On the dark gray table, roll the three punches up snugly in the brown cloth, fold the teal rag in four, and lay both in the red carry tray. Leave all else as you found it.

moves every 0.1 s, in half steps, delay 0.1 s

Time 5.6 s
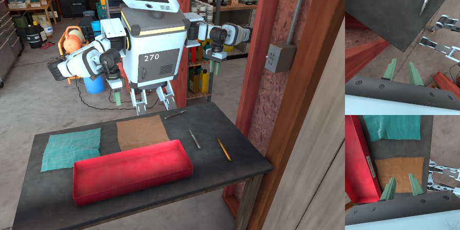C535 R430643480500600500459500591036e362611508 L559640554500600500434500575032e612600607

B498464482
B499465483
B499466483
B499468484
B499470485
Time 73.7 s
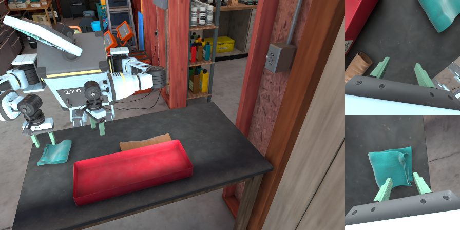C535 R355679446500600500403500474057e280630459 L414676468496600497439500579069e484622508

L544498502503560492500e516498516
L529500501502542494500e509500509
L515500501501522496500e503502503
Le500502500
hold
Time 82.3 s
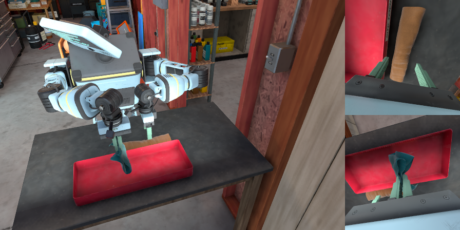C535 R448659412504600501405504469005e379621446 L473675462500600500470500595072e534622508

R475568492504500489500e443542481
R464556488504500487500
R456548485507498485500 L498504499
R453542484507498485500 L494518498
R454540485505500485500 L489536494500500500496
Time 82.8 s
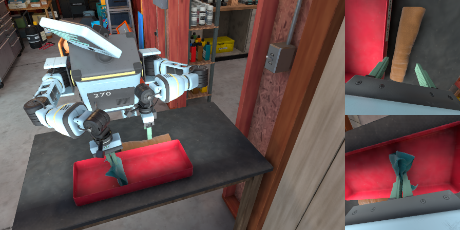C535 R439675409516599506406517469005e362632442 L472676462500600500470500595072e534623507

R455536483504500487500 L487546494
R457536484503500491500 L487550496
R458534486503500492500 L492548497
R458530486502500494500 L496540499
R462526487504500495500e463512503 L500534500
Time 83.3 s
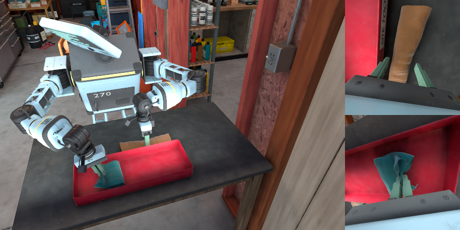C535 R427685405526596508408527470005e348640442 L470688461500600500470500595068e532629505

R468524489 L500532500
R482514492501500498500 L501520498
R494504498
hold
hold
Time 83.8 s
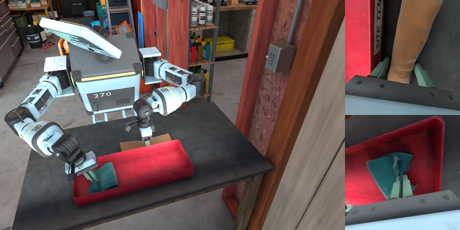C535 R421689403528596509409529471005e344641443 L470694461500600500470500595068e532632505

R500500500500500500535 L499502502500498500484
Le500494500
L500502500500500500500
hold
hold
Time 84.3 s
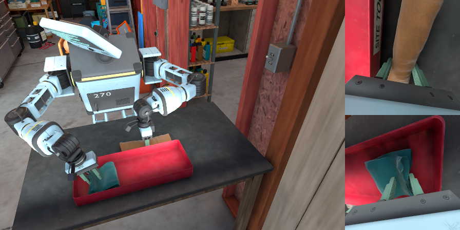C535 R421689403528596509409529471040e344641443 L470694461500600500470500595052e532631505

hold
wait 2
L500500500500500500496
hold
L500500500500500500496
hold
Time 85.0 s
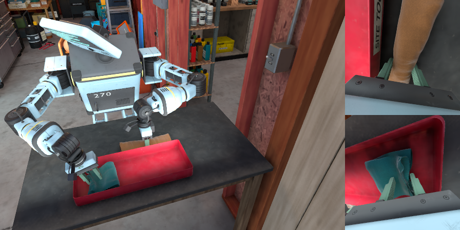C535 R421689403528596509409529471040e344641443 L470694461500600500470500595045e532631505

L500502500500500500496
hold
L500502500502500501496
hold
R498490499 L499502502500500500496
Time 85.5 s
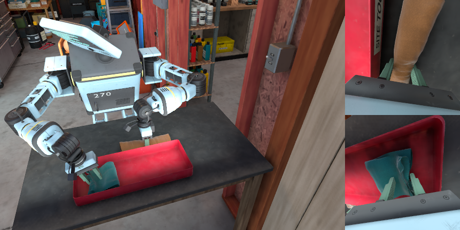C535 R421689403528596509409529471040e344641443 L470694461500600500470500595042e532631505

R492470497
R485452495 L499490502
R481440494 L499470502
R475434500499500502500 L500448500
R471434511499500504500 L500432500500500500496
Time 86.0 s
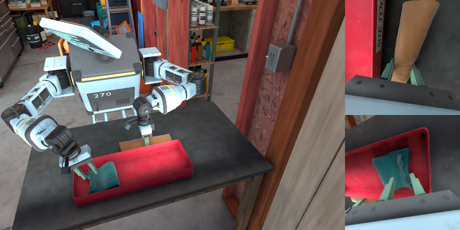C535 R417676403528596509409529471040e341636442 L470688461500600500470500595038e532629505

R461444529496500511500e467462504 L500428500
R453454547494500519500 L501430498500500500496
R466472537495500515500 L501458498e497472501
L500488500500500500496
L503502499
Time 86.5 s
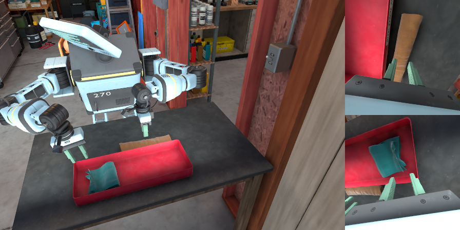C535 R409666411518598505407519470040e334628444 L469674461500600500470500595026e532621506

L503504499500500500496
L500500500
L499500502500500500496
L500500500
L501500498500500500496
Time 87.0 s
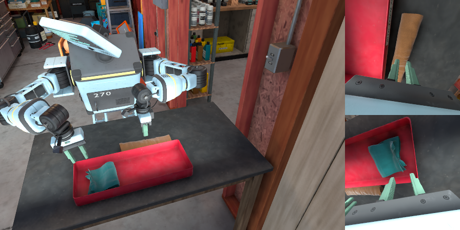C535 R409666410518598506407519470040e334629444 L470675461500600500470500595018e532621506

hold
L500500500500500500496
hold
L500500500500500500497
hold
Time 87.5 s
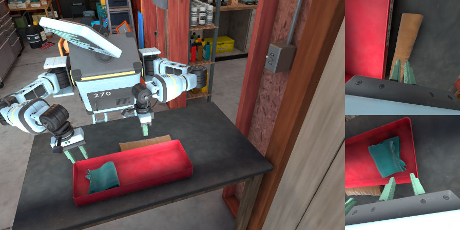C535 R409666410518598506407519470040e334629444 L470675460500600500470500595004e532621506

L500500500500500500540
L500500500500500500540
L500500500500500500540
L500500500500500500540
L500500500500500500532
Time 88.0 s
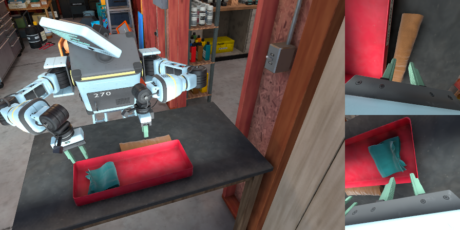C535 R409666410518598506407519470040e334629444 L470675460500600500470500595049e532621506

hold
hold
hold
R497498503 L500504500
R484494511498500506500 L500522500
R468488519497500509500 L500540500500502500500
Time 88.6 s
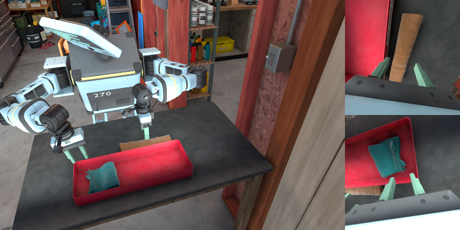C535 R408666411517598506406518470040e333628444 L470675460500600500470500595066e532622506

R458484524496500511500 L498550499500504500500
R453482528496500513500 L498552499
R452480530496500513500 L499548502
R452480530496500513500 L500542500
R458482526496500511500 L500536500
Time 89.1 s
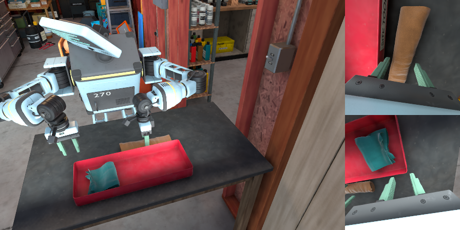C535 R397661419506600502405506469040e324625447 L470688461500600500471500596066e532630505

R468488521497500509500 L500530500e497508497
R482494511 L500518500
hold
hold
hold
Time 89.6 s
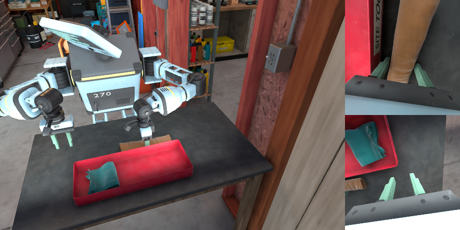C535 R391659422500600500405500469040e322624448 L470694461500600500471500596066e532631505

hold
L500502500500500500496
L500504500
L500504500500500500496
hold
L500502500500500500496
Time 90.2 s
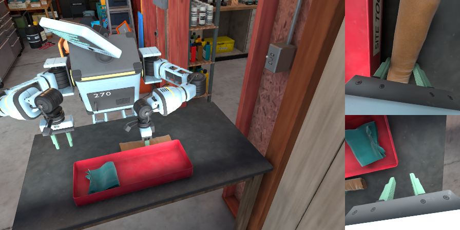C535 R391659422500600500405500469040e322624448 L470694461500600500471500596059e532631505

hold
L500502500500500500496
hold
L500502500500500500496
hold
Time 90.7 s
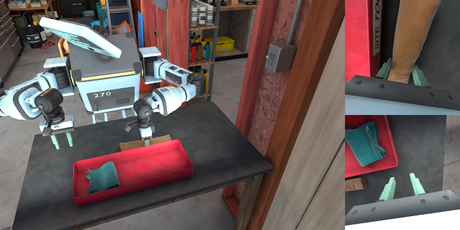C535 R391659422500600500405500469040e322624448 L470694461500600500471500596047e532631505

L500502500500500500496
hold
L501502498500500500496
hold
L500502500500500500496
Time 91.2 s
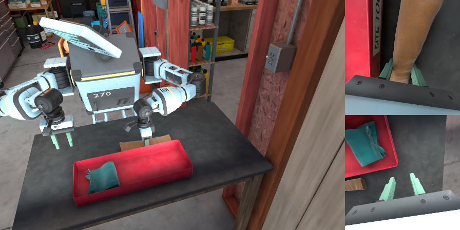C535 R391659422500600500405500469040e322624448 L470694460500600500471500596040e532631505

hold
L500502500500500500496
hold
L500502500500500500496
hold
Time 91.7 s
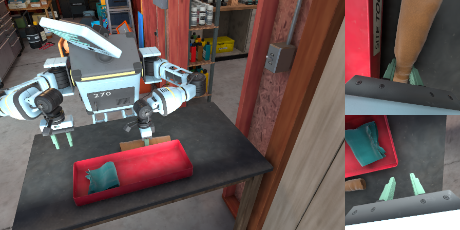C535 R391659422500600500405500469040e322624448 L470694460500600500471500596030e532631505

L500502500500500500496
hold
L498502499500500500496
hold
L500502500500500500496
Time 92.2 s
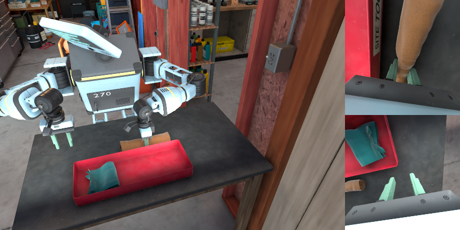C535 R391659422500600500405500469040e322624448 L470694461500600500471500596024e532631504

hold
L500502500500500500496
hold
L501502498
hold
